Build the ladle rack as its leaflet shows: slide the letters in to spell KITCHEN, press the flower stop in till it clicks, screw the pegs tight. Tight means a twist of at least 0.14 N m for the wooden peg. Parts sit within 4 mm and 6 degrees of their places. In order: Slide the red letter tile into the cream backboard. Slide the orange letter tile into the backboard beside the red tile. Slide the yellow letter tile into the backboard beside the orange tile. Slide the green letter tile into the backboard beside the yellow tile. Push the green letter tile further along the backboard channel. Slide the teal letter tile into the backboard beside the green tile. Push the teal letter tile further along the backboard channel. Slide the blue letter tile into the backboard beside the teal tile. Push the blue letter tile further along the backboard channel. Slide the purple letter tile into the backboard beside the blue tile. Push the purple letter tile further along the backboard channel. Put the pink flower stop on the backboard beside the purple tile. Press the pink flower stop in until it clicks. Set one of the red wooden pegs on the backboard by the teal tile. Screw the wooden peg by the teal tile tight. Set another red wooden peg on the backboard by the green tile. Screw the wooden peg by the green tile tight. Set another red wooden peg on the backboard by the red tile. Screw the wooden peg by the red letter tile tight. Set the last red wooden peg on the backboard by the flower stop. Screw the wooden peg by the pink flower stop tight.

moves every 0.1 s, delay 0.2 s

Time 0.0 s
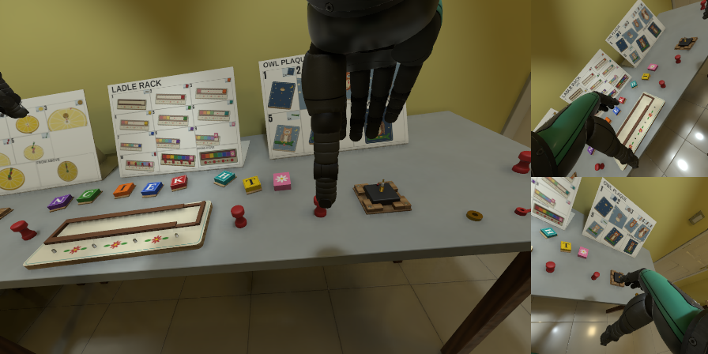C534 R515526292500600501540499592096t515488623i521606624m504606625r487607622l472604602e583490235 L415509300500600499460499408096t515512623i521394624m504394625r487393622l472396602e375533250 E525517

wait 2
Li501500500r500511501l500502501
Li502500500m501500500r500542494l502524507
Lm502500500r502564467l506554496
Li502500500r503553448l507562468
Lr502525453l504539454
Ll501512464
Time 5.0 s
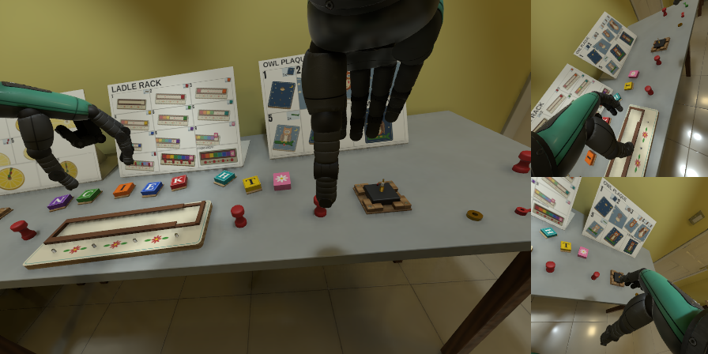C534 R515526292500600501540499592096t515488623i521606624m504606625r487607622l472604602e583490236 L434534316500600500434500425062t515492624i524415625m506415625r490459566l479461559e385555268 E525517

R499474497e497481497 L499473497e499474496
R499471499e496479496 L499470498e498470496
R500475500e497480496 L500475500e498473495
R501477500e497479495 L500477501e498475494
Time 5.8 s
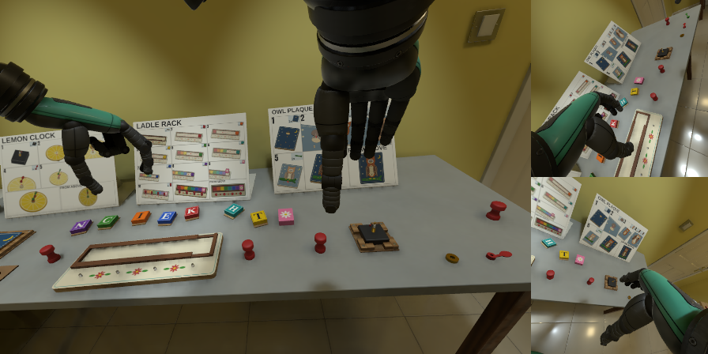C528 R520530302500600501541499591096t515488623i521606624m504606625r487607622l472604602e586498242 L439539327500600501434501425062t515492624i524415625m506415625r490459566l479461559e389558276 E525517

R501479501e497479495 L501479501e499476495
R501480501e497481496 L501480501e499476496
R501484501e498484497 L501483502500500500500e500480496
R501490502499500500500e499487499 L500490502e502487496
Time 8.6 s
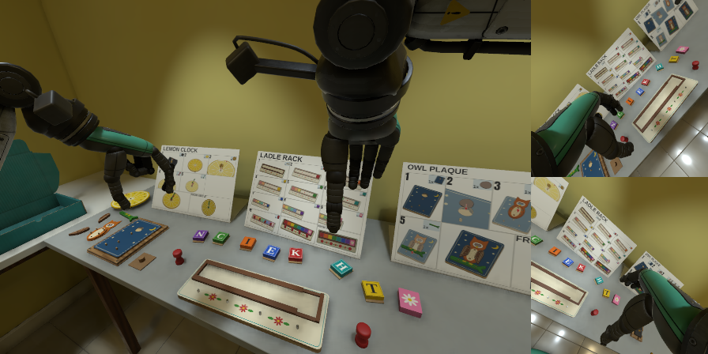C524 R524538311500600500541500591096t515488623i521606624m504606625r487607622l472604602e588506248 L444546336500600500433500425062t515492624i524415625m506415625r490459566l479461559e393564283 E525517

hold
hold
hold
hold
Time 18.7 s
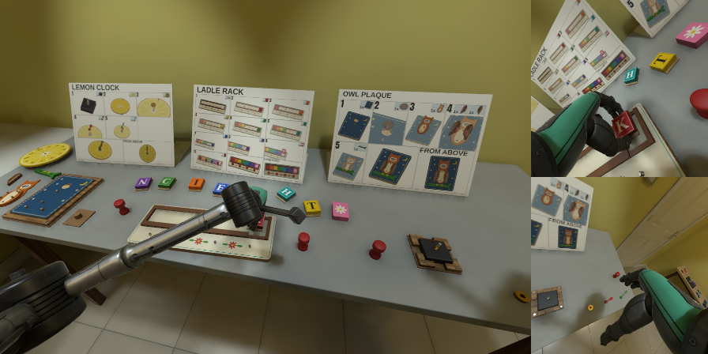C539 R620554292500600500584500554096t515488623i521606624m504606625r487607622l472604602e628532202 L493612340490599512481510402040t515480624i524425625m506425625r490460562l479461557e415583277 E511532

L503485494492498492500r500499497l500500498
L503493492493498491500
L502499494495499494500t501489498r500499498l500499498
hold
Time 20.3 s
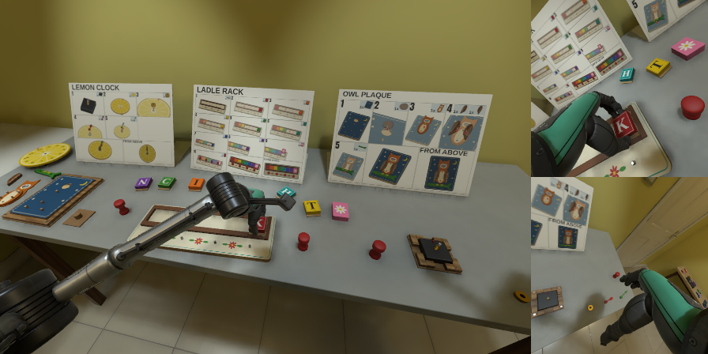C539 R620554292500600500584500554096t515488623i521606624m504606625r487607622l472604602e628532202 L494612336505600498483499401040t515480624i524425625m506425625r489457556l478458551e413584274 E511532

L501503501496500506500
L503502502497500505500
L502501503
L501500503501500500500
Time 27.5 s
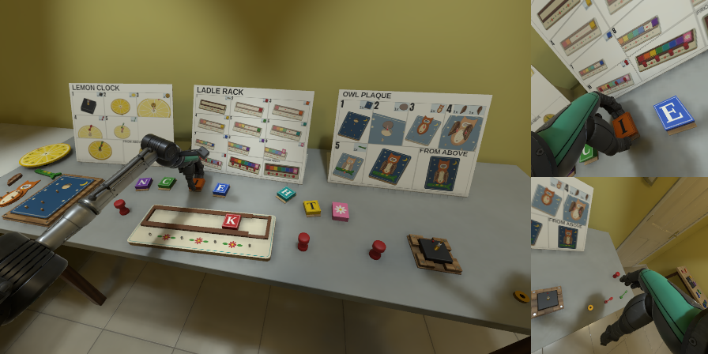C539 R620554292500600500584500554096t515488623i521606624m504606625r487607622l472604602e628532202 L441617386500600499492499400042t515483625i524426625m507426625r490460566l478461559e409571283 E511532

L500498500l501500497
L500488499t501488498i500506499m499505499r500500497l501500498
L503476497l501500498
L512467490500501500500r500500497l500500498
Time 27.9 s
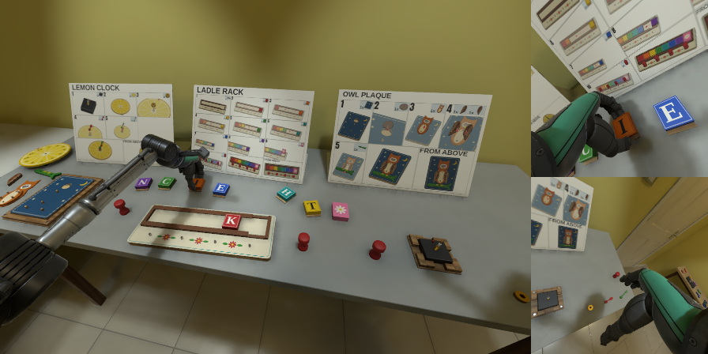C539 R620554292500600500584500554096t515488623i521606624m504606625r487607622l472604602e628532202 L442616386500600499492499400040t515482624i524427625m507427625r490460563l479460556e409571283 E511532

L522465481r500500497l500500498
L530472473500501500500
L536481468500502499500r500499497l500499498
L539489466
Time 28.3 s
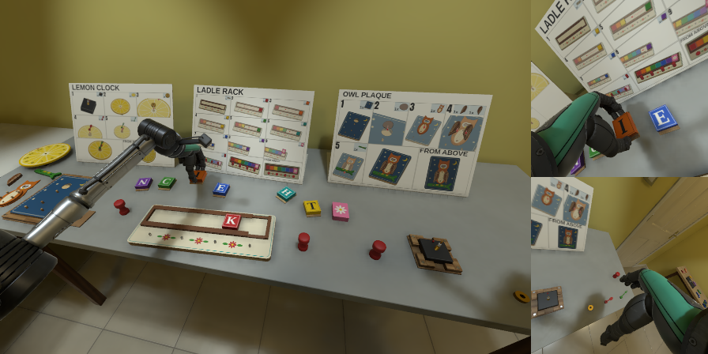C539 R620554292500600500584500554096t515488623i521606624m504606625r487607622l472604602e628532202 L449603379500600500491500400040t515482624i524427625m506427625r490460559l479460554e406570281 E511532

L540493465499502500500
L541497464t500489498r500499499l500499498e501505498
L541499464499502500500
L540500464
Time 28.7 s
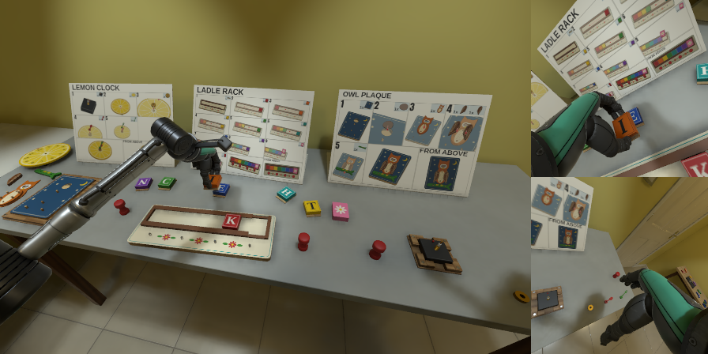C539 R620554292500600500584500554096t515488623i521606624m504606625r487607622l472604602e628532202 L465599365501600500488500401040t515482624i524427625m506427625r490459557l478459552e405572279 E511532

L541500464500502499500r500499499
L540502464
L539504465500502500500
L536508468
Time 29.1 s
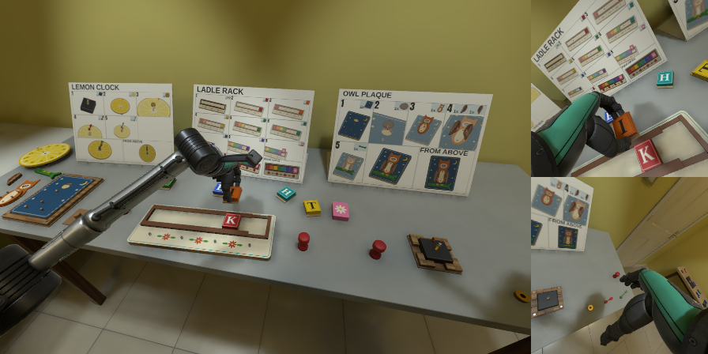C539 R620554292500600500584500554096t515488623i521606624m504606625r487607622l472604602e628532202 L482599350501600500486500401040t515482624i524427625m506427625r490458556l478459551e409576279 E511532

L531513473
L520517482499501500500
L510518491
L503511497
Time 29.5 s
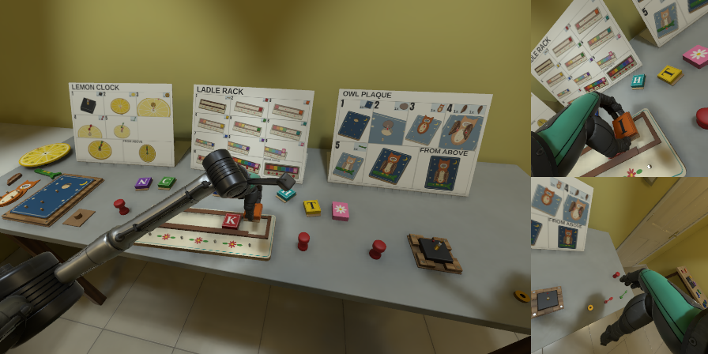C539 R620554292500600500584500554096t515488623i521606624m504606625r487607622l472604602e628532202 L494604339501600500485500401040t515482624i524427625m506427625r490458556l478459551e415581279 E511532

L501505499
L500500500
hold
L499500500500500499500
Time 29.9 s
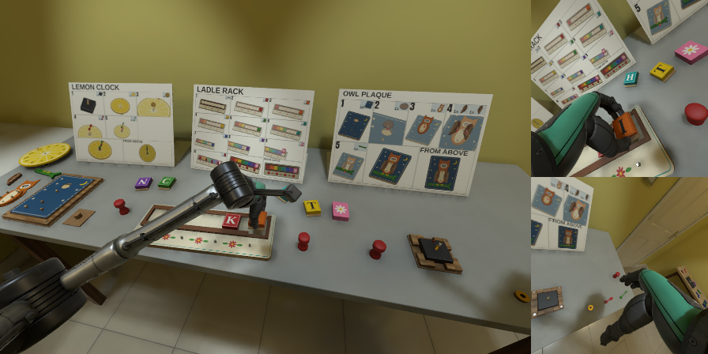C539 R620554292500600500584500554096t515488623i521606624m504606625r487607622l472604602e628532202 L495607338501600499484500401040t515482624i524427625m506427625r490458556l478459551e415582278 E511532

L499505499501500496500
L499510499501500493500
L499511499501500495500
L500509499
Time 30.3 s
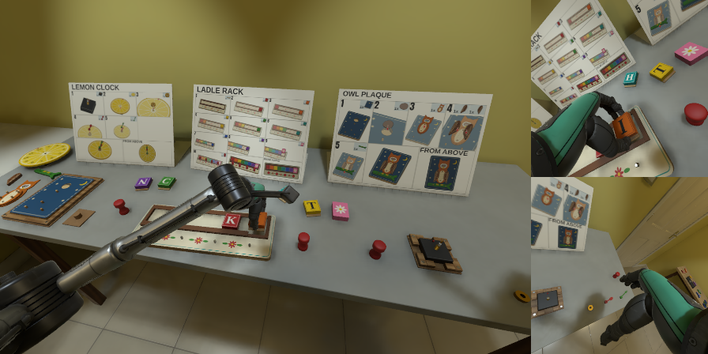C539 R620554292500600500584500554096t515488623i521606624m504606625r487607622l472604602e628532202 L495609337506600500484501401040t514482624i524427625m506427625r490458556l478459551e413583276 E511532

L499505500
L497502501
L496501501
L497501500499500501500
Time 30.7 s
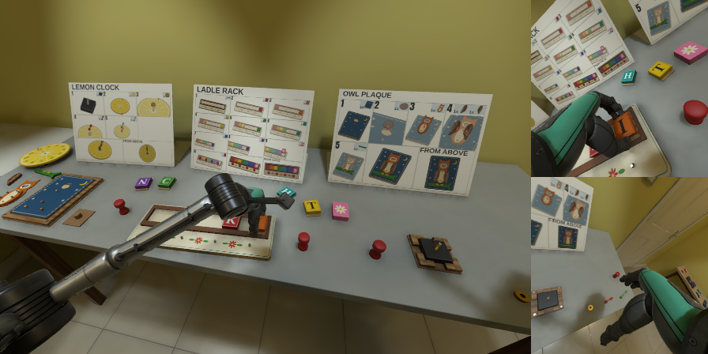C539 R620554292500600500584500554096t515488623i521606624m504606625r487607622l472604602e628532202 L494612338508600501485502401040t515482624i524427625m506427625r490458556l478459551e412583274 E511532

L499502500497500504500
L501503501496500506500
L502502503
L502501503
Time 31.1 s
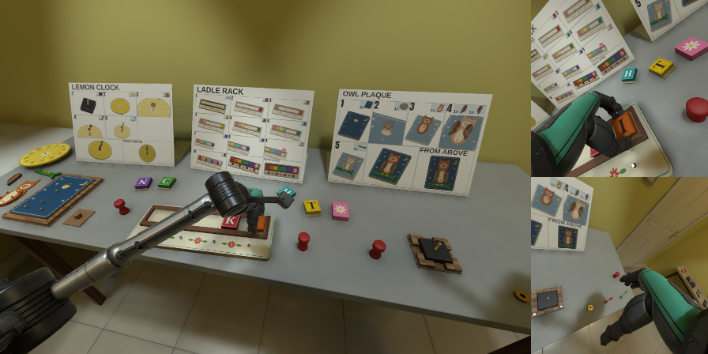C539 R620554292500600500584500554096t515488623i521606624m504606625r487607622l472604602e628532202 L494613338503600497485498401040t515481624i524427625m506427625r490458556l478459551e414583276 E511532

L501500503
L501500503502500500500
L501500502503500500500e497498500
L501501499504500500500
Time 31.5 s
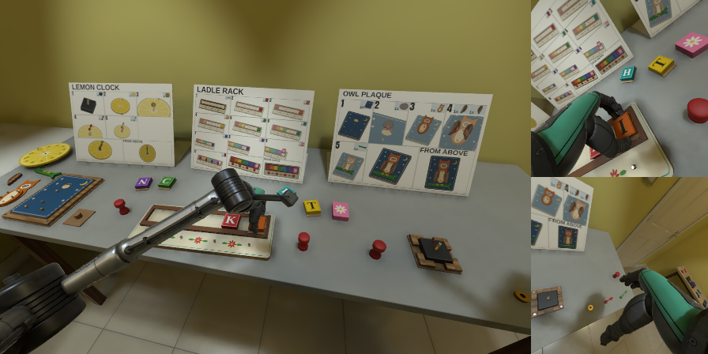C539 R620554292500600500584500554096t515488623i521606624m504606625r487607622l472604602e628532202 L495613339502600497485498401040t515482624i524427625m506427625r490458556l478459551e415583277 E511532

hold
L501501498502500499500
L500500499
L500500500500500500500
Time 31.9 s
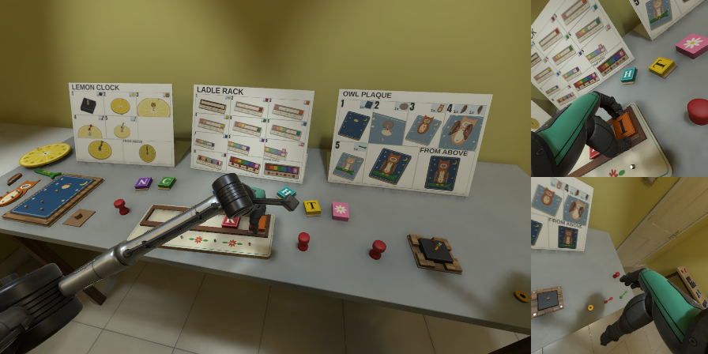C539 R620554292500600500584500554096t515488623i521606624m504606625r487607622l472604602e628532202 L495613339502600502485502401040t514482624i524427625m506427625r490458556l478459551e414583276 E511532

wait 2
Lt501492499i499505499m501504499r500499500
Lt500497500i500502500m500501500
Lt500501500i500499500m500499500r500501500
Lt500501500m499499500r500501500
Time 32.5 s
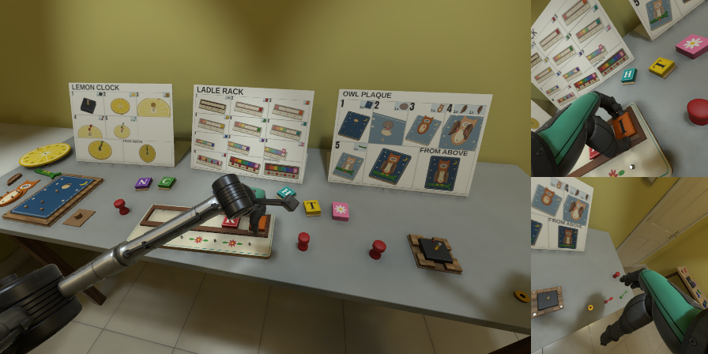C539 R620554292500600500584500554096t515488623i521606624m504606625r487607622l472604602e628532202 L495613339502600501485502401040t514482624i524427625m506427625r490457556l478459551e414583276 E511532

Lt500502500i500498500m500498500
Lt500502500i500497500m500497500
Lt500504500i500496500m500496500
Lt500503500i500495500m500496500r500501502l500501501
Lt501502500m500497500r500503503l501502505
Lr500501506l500501504
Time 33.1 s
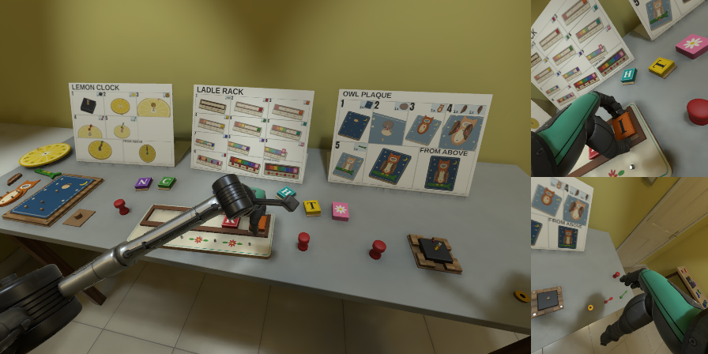C539 R620554292500600500584500554096t515488623i521606624m504606625r487607622l472604602e628532202 L495613339502600501485502401048t514486624i524423625m506422625r490458556l478459551e414583276 E511532

L500499499t501501500i500498500m500498500
L504497499499500500500t500502500i500497500m500497500r500500503l501501504
L510494499498499501500r500500502l501501504
L518494499r500500502l501501504
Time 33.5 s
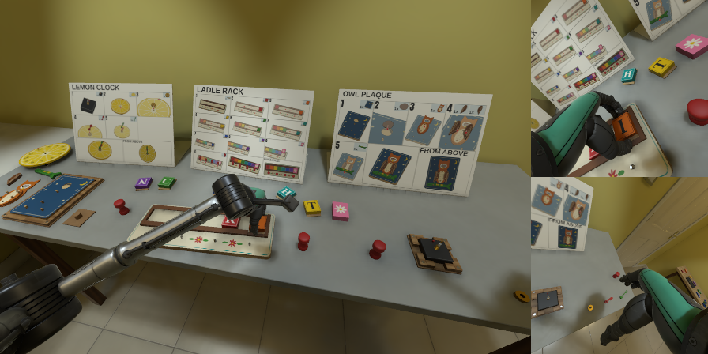C539 R620554292500600500584500554096t515488623i521606624m504606625r487607622l472604602e628532202 L495613339502600501485502401053t515487624i524419625m506419625r490460562l478460555e414583276 E511532

L523497501r500500502
L519499510r500500502
L510500519
L499500520r500500501
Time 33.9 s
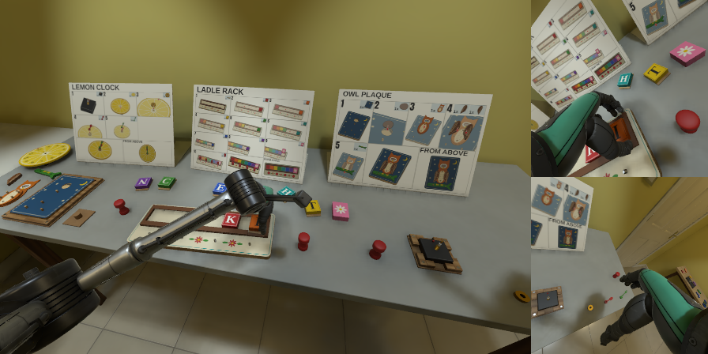C539 R620554292500600500584500554096t515488623i521606624m504606625r487607622l472604602e628532202 L502612339501600500485500401056t515489624i524417625m506417625r490460564l479461559e422584280 E511532

L491501515
L473500511
L459500508
L456500507e465490488
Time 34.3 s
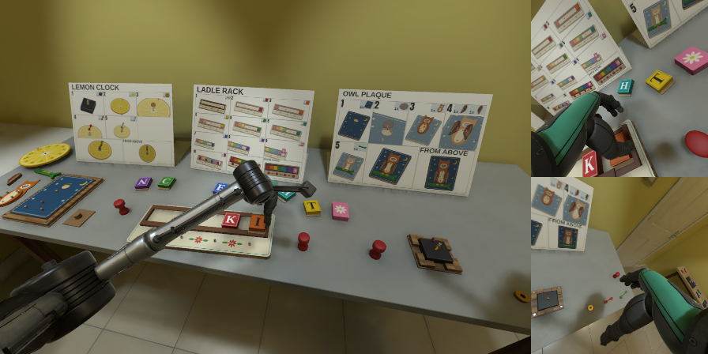C539 R620554292500600500584500554096t515488623i521606624m504606625r487607622l472604602e628532202 L501612346501600500485500401056t515489624i524417625m506417625r491460565l479461559e421583281 E511532

L464500505
L479500503
L493500500
hold
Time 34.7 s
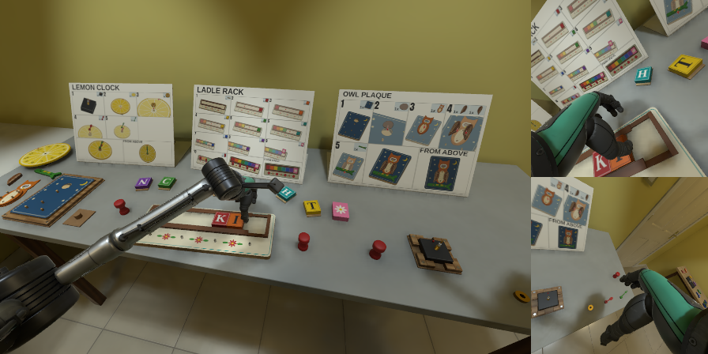C539 R620554292500600500584500554096t515488623i521606624m504606625r487607622l472604602e628532202 L486612349502600500485500401056t515489624i524417625m506417625r491460566l479461559e410579277 E511532

hold
L501489500
L505479501t500503500i500498500m500498500
L519474502500498500500i500497500m500497500
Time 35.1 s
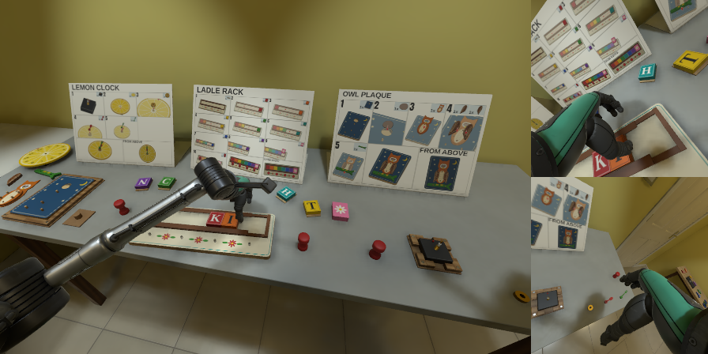C539 R620554292500600500584500554096t515488623i521606624m504606625r487607622l472604602e628532202 L485612349501600500486500401056t515489624i524417625m506417625r491460566l479461559e410579277 E511532

L534478504499497500500
L545485505499496500500
L548492506500495500500
L549497505500495500500
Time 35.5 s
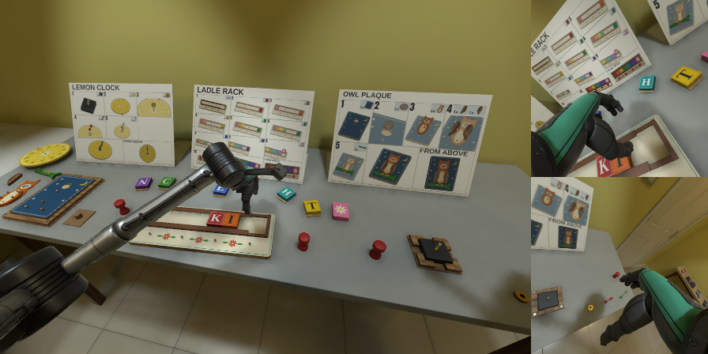C539 R620554292500600500584500554096t515488623i521606624m504606625r487607622l472604602e628532202 L494602350502600499488500401062t515491624i524415625m506415625r491460566l479461560e422579285 E511532

L549499505500495500500e546495515
L549501505500495500500
L548504506501495500500
L543508505501495500500
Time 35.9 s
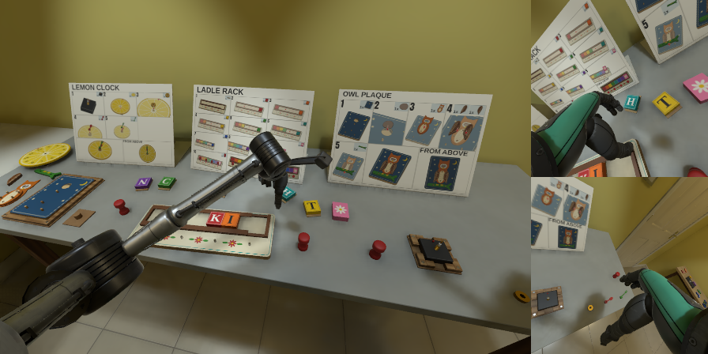C539 R620554292500600500584500554096t515488623i521606624m504606625r487607622l472604602e628532202 L514601353501600499496499400062t515491624i524415625m506414625r491460566l479461560e441577291 E511532

L537512504501496500500
L524515502
L512516501500499499500
L503511500
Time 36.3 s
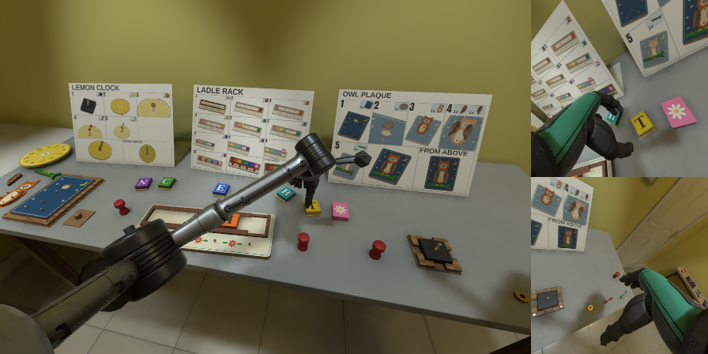C539 R620554292500600500584500554096t515488623i521606624m504606625r487607622l472604602e628532202 L531605355501600499502499400062t515491624i524415625m506414625r491460566l479461560e456576292 E511532

L500505500
hold
hold
L502504502500498501500
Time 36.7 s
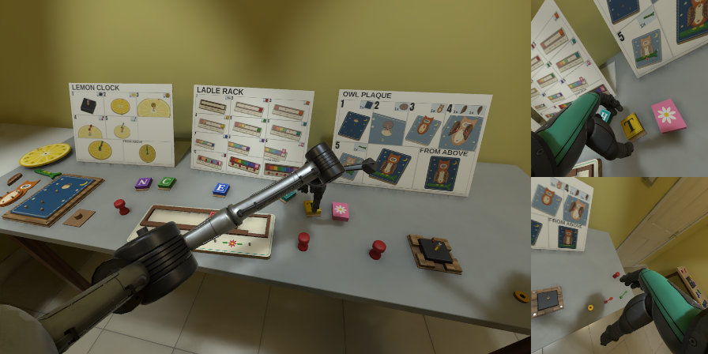C539 R620554292500600500584500554096t515488623i521606624m504606625r487607622l472604602e628532202 L533609355502600499502499400062t515491624i524415625m506414625r491460566l479461560e457576291 E511532

L503509504500496501500
L504513503
L502514502500498500500t500496500i500503500m500503500
L501513501t500490500i500509500m500508500
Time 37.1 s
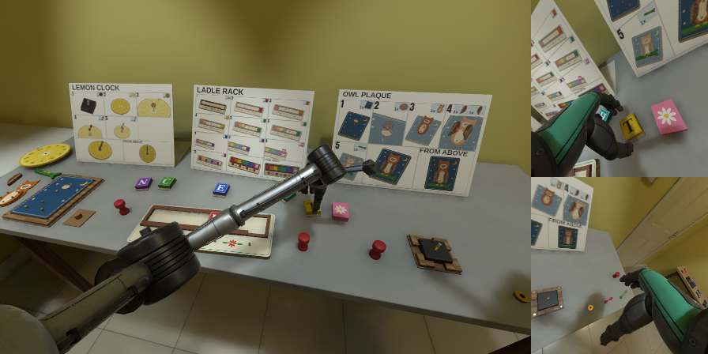C539 R620554292500600500584500554096t515488623i521606624m504606625r487607622l472604602e628532202 L533611356501600499506499400062t515491624i524415625m506414625r491460566l479461560e460576290 E511532

L500509500t500487500i500512500m500512500
L499506500t500488500i500512500m500512500
L499503500t500499500i499501500m500501500
L499502500t501495499i499501499m500500499r500499499l500499499
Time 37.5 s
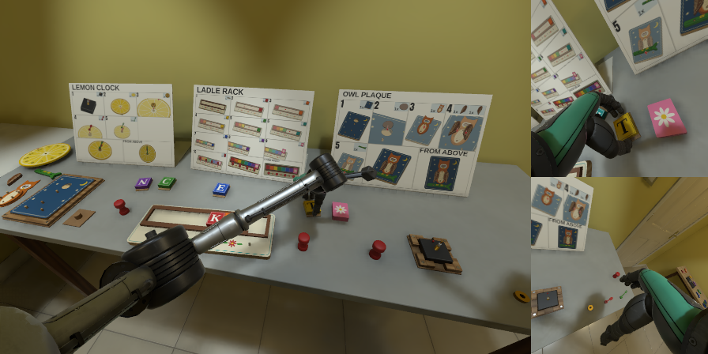C539 R620554292500600500584500554096t515488623i521606624m504606625r487607622l472604602e628532202 L534616356501600499507499400043t515482624i524424625m506424625r491460566l479461560e460577290 E511532

Lt501490498i499503499m500502498r500500497l500500497
L500500500m500504499l501500497
Lt500490499i500506500m500506500r500500497l501500497
L500497500m500506499r500500497l501499497
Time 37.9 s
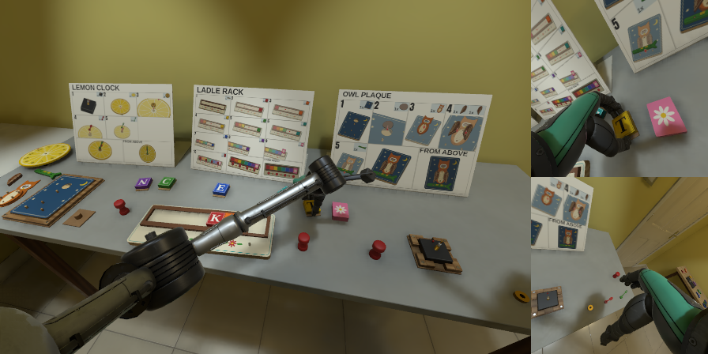C539 R620554292500600500584500554096t515488623i521606624m504606625r487607622l472604602e628532202 L534617356501600499507499400040t515480624i523424625m506424625r491460564l479461558e460578289 E511532

L500486499i500507499
L497474498500501500500r499500497l500500498e494493507
L486463494501503500500t501489498m500505499r499500497l500500498e481494508
L472461488500506500500
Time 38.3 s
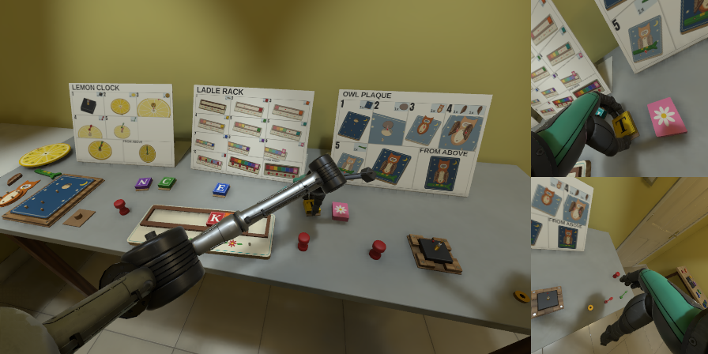C539 R620554292500600500584500554096t515488623i521606624m504606625r487607622l472604602e628532202 L534613356501600499507499400040t515480624i524426625m506425625r491460560l479460554e459576291 E511532

L458469482500507500500
L450483478500508500500i499505499r500499499l500499498
L446494476500508500500
L446500477500508500500e441507483
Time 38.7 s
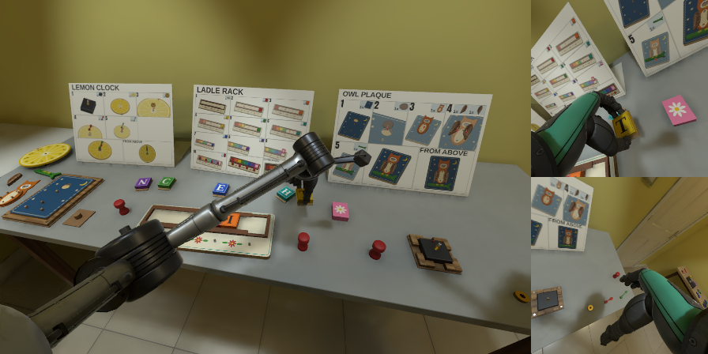C539 R620554292500600500584500554096t515488623i521606624m504606625r487607622l472604602e628532202 L521600350501600500499500400040t515480624i524426625m506425625r490460558l479460553e442578290 E511532

L451507479500507500500r500499499l500499499e444503480
L458512482499506501500
L471517487499504501500
L484518493r500498499
